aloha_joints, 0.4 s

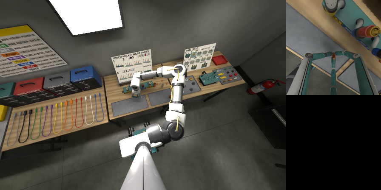R joints 104 33 -122 103 -85 64 -31, 461 -85 84, 1 0 -100, 13 -99 0, 9, tips 0 -9 199, 10 6 199, -9 6 199. Torso joints 405. Base. Camera 45 -24 1086, 38 -12 -92, -30 -95 0
[1.807, 0.572, -2.125, 1.800, -1.485, 1.112, -0.538, 0.05, 0.000, -0.009, 0.199, 0.010, 0.006, 0.199, -0.009, 0.006, 0.199, 0.405, 0.000, 0.000, 0.000]

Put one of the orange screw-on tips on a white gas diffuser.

[1.845, 0.523, -2.030, 1.694, -1.382, 1.220, -1.514, 0.00, 0.000, 0.001, 0.195, -0.003, -0.002, 0.193, 0.005, -0.003, 0.194, 0.398, 0.000, 0.000, 0.000]
